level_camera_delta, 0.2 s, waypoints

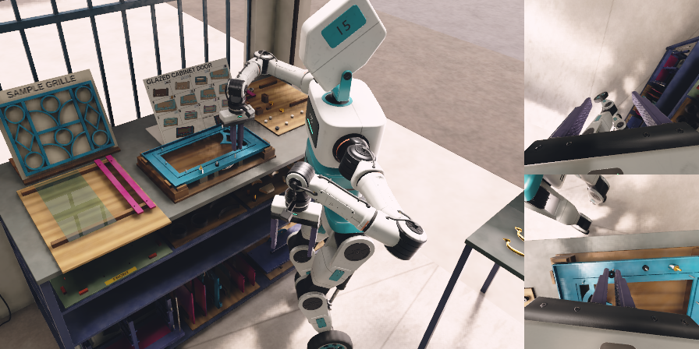R -58 1016 1481, 0 100 1, -88 1 -47, 14. L 126 954 890, 0 100 0, -96 0 26, 95. Base. Camera 1123, 3 61 79, 100 -4 0

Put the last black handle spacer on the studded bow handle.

R498514495499496501486 L500500500 B500500500
